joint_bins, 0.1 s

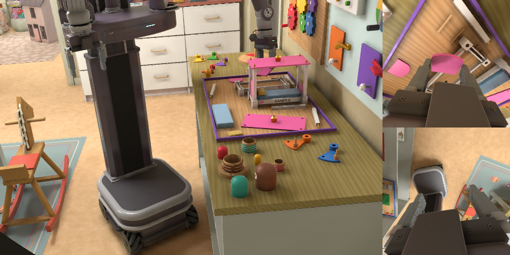R joints 15 12 24 126 0 18 -15, 324 -257 253, 0 0 -100, 0 -100 0, 94. L joints 55 52 28 78 23 21 17, 335 523 93, 14 -5 -99, 99 6 13, 62. Torso joints 778. Base. Camera 1629 -625 667, -77 44 -45, 53 85 -7

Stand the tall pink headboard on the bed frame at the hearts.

128 128 128 128 128 128 128 255 121 119 137 134 129 104 122 152 128 128 128 128
